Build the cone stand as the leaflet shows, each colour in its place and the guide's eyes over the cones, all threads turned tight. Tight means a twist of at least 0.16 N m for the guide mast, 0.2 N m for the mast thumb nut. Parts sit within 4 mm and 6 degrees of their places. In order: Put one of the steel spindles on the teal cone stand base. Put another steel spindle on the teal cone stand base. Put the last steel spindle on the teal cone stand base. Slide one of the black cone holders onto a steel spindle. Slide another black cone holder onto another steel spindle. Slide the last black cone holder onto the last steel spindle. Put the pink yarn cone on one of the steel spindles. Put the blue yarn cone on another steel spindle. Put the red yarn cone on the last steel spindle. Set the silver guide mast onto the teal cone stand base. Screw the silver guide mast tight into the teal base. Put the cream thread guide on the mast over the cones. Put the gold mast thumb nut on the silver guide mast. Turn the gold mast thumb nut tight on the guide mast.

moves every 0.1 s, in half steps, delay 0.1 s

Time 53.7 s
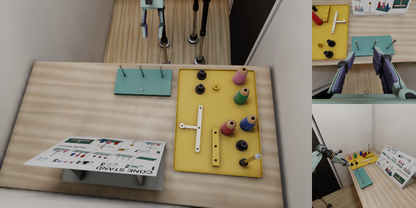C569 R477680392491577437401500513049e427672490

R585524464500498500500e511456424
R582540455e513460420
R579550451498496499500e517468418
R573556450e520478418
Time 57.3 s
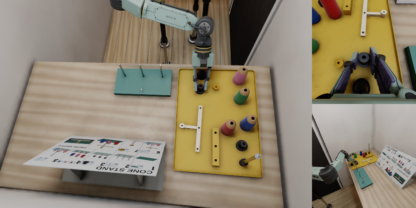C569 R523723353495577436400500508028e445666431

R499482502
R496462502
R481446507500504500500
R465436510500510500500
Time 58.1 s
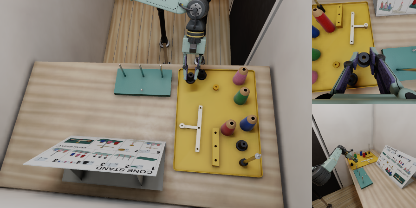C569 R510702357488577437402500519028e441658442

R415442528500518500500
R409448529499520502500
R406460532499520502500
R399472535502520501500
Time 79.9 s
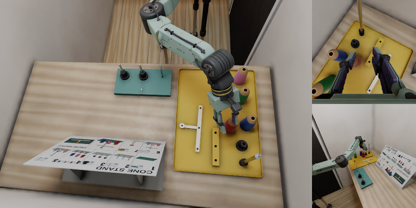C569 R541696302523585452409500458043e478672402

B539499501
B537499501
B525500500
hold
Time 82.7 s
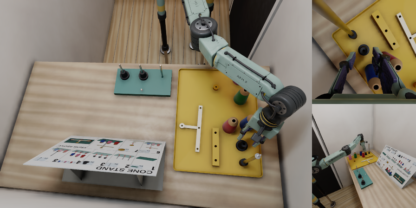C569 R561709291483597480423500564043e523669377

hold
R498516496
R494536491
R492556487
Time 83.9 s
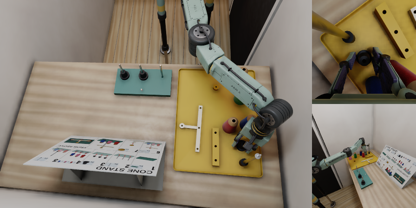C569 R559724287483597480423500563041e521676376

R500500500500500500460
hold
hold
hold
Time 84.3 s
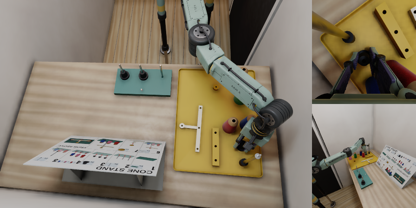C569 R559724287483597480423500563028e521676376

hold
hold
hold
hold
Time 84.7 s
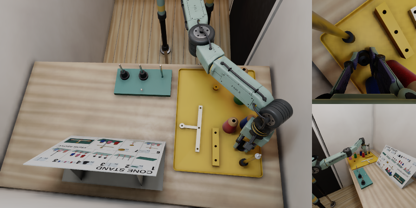C569 R559724287483597480423500563027e521676376

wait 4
R499482502
R493464503
R477450506500498500500
R455446511500496500500
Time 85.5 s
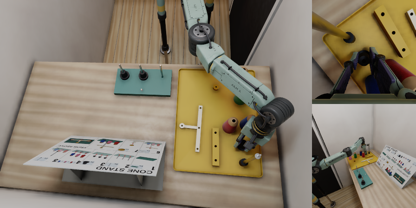C569 R558719288484597480422500563027e519673376

R435442515501494498500
R424438522501492498500e415464514
R418438530500492500500
R417442539500494500500
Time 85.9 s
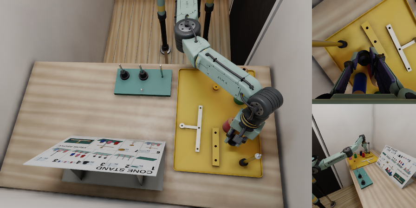C569 R546708291485597479420501560027e506668378

R422450547503494499500
R422454554503492499500
R427460565503492499500e410478544
R429466573502492501500e410478551
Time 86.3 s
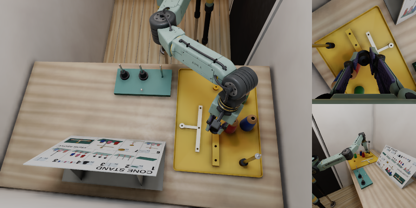C569 R528696301486596477417501555027e485663384

R434472579502492501500
R438480584503490499500
R444486590503492499500e419500562
R447490592503492499500e425496568
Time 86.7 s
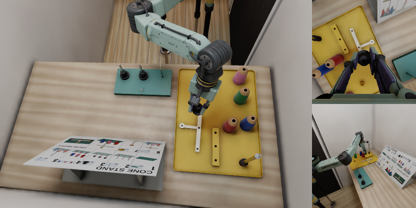C569 R514690318487596476413501549027e465661397

R449492593503492499500e432478580
R451494594504492500500e437478586
R452494595503492499500e442496582
R452496593503492499500e444514578
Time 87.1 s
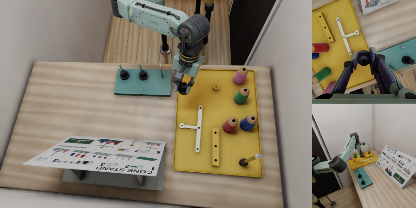C569 R501688341488596475410500543027e446658419

R450498592503490499500e450500592
R449500593503490499500e455490607
R450504592503492499500e459508600
R453510584e467510598
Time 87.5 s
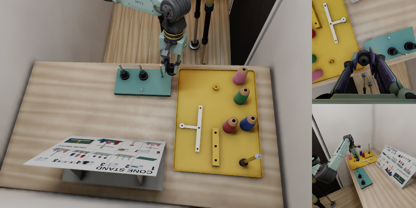C569 R491687359490596475407500538027e438658435

R463516562503498499500e481496588
R474518540503498499500e490498560
R488512518
hold
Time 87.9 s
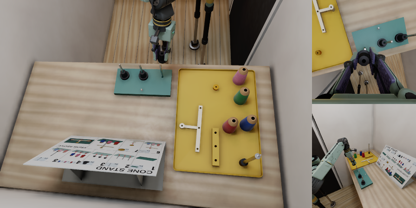C569 R483690373491596475406500535027e432659454

R500500500
hold
R499500497
R496500488
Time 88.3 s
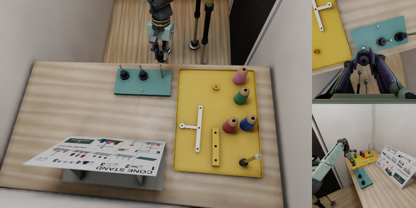C569 R483691373491597476406500535027e432659454

R494502477
R490502472
R491502473
R495506482
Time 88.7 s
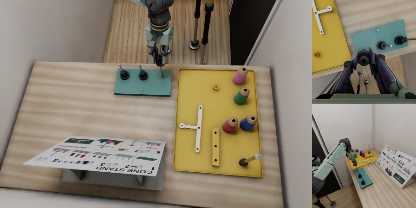C569 R481691368491597476406500535027e433660450

R499514494e499502502
R499520502e497504508
R499522502
R500532500
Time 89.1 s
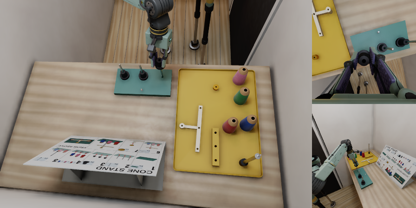C569 R481694367491597476406500535027e433660450

R499548502
R499566502e490530508
R500576500e490532508
R500572500e491532506
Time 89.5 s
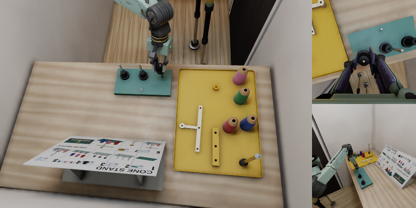C569 R480706367491597476406500535027e431666451

R500562500
R500546500
R499532502
R500516500
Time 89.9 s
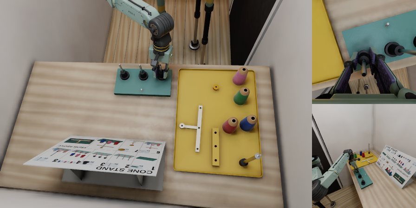C569 R480719367491597476406500535027e429673451

R500504500
hold
hold
R500502500500500500521
hold
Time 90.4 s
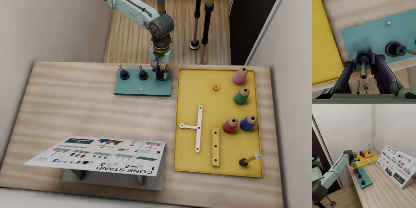C569 R480720367491597476406500535027e429673451

hold
hold
hold
hold
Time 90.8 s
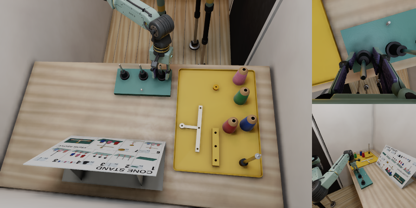C569 R480720367491597476406500535048e429673451

hold
hold
R502484504
R503466509
R504448524500498500500e502474518
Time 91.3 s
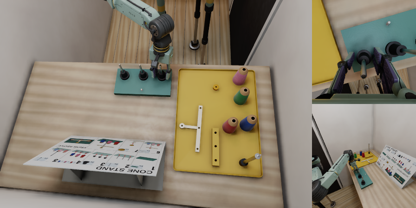C569 R481719368491597476406500535048e429673452

R508436539497494501500e501474532
R519434555494488501500e499482542
R532440564494482501516e501482543
R554450552493480503500
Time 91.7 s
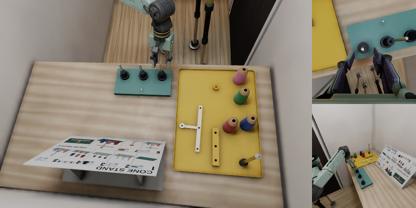C569 R484704378492596472404500529048e429667460

R574456533492480502500
R589466510491478499500e510474459
R595472493491474499500e516466442
R598478480490476501500e521464428
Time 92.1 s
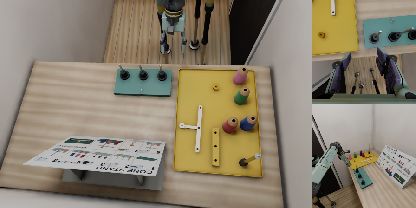C569 R498696383495594465401501516064e431663457

R598484473491478499500e529464421
R598488470491478499500e534464422
R601490470489478498500e538486405
R601496473489476498500e540504397
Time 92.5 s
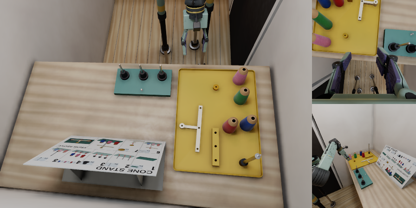C569 R519692378501591458400500498064e438654440

R602502475489476498500e546504403
R598506480489480498500e554512402
R599512483492484497500e560508408
R597520487494486498500e563498422
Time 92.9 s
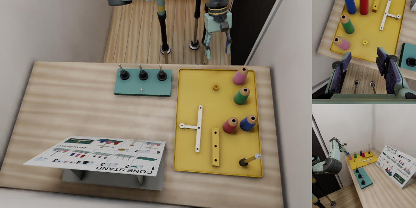C569 R541691373509587452402500482064e448655418

R589524491492486497500e562518423
R569522497492488497500e549526439
R543518499497492498500
R521508501498496499500
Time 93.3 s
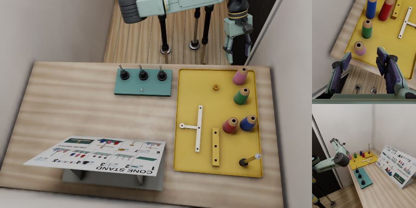C569 R560696371515585450404500472064e461657401

hold
R500500500
hold
R501502498
R503512492
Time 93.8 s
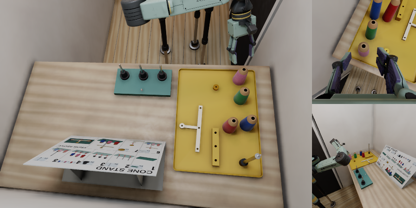C569 R563697371516585449404500471064e463657400

R505524484
R509540475
R511552469
R510552470
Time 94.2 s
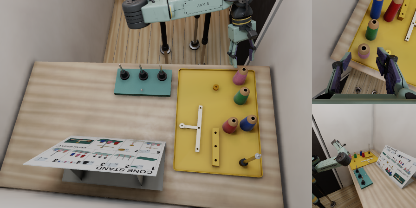C569 R564702368516585449404500471064e464660398

R506542476
R506532480e504510493
R504524486
R502512494
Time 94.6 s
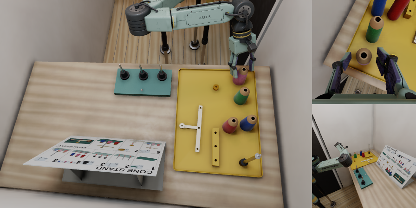C569 R566712362516585449404500471064e466664395

hold
hold
R500500500500500500461
hold
hold
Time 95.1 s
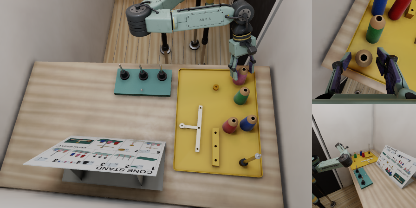C569 R566714361516585449404500471064e466665395

hold
hold
hold
hold
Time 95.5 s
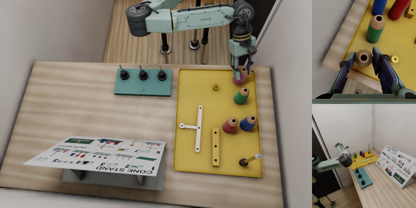C569 R566714361516585449404500471042e466665395

hold
hold
hold
hold
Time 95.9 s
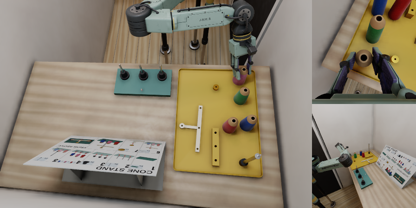C569 R566714361516585449404500471041e466665395

hold
R500484500
R496466500500502500500
R475458503500506500500
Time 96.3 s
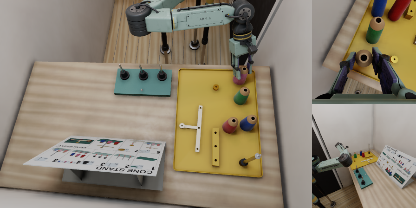C569 R565710361516585449404500471041e466663395

R452456505500510500500
R429456506500512500500
R415456507500514500500e442490560
R407456507500516500500
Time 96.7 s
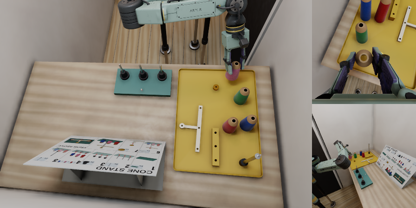C569 R554702362512585448402500478041e459662401

R405458507500516500500
R405462507500518500500
R405462507501520503500e454500568
R406462508501522503500e461494568
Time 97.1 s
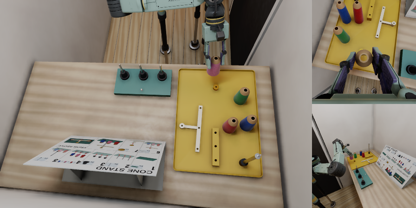C569 R530691364505584447400501493041e443663420

R405462507502522501500e464500567
R403464506500522500500e466506566
R400464507500522500500e469510566
R402468508502520501500e476508563
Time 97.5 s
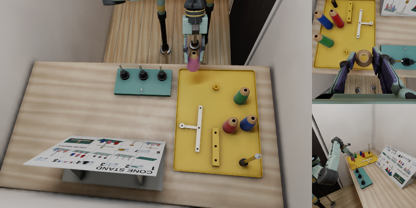C569 R512684366497584447400501507041e437663432

R401474510502522501500e478494579
R399478509499522502500e482484591
R396482509499522502500e486494581
R397490507500520500500e486514565
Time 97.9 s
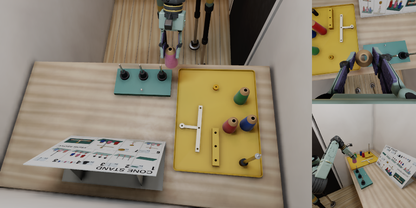C569 R490679368488585448403500523041e432663448

R399498509500516500500e487526556
R402504508500516500500e491526551
R405508507499516502500
R427508505501512503500
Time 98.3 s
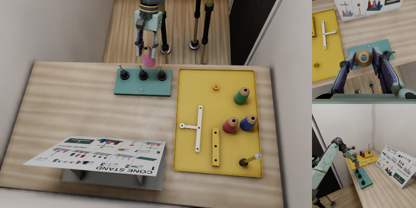C569 R465679370482585450407501536041e429670464

R453508506502510501500
R479504503
hold
R500500500
